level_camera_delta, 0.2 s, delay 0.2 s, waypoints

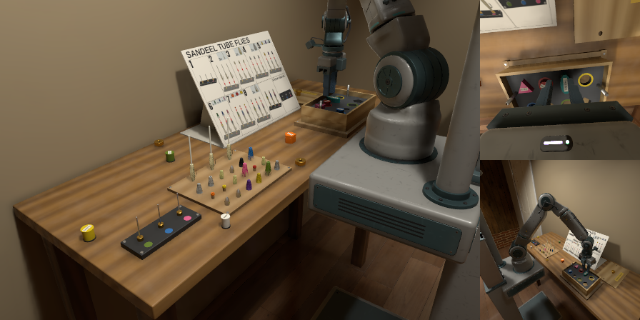R 293 391 1263, 0 100 1, 63 -1 78, 30. Base. Camera 480, -1 46 89, 100 3 0

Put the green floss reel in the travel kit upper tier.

R456491478500499500509 B499500501
